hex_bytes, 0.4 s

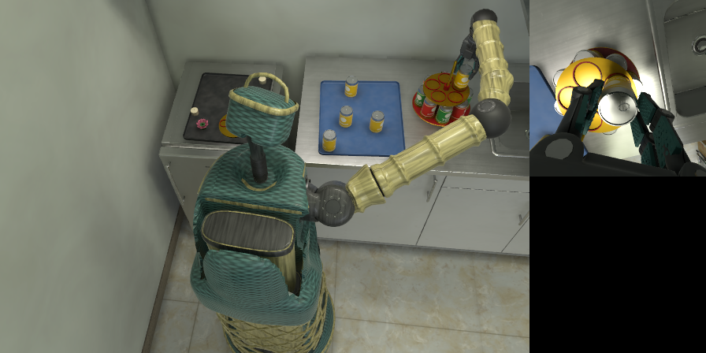R 689 1395 1384, 0 100 0, 75 0 -66, 51. Base. Camera 1602, -6 83 55, 100 8 0

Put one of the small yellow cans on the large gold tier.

7F87F8882800800800A25800800800
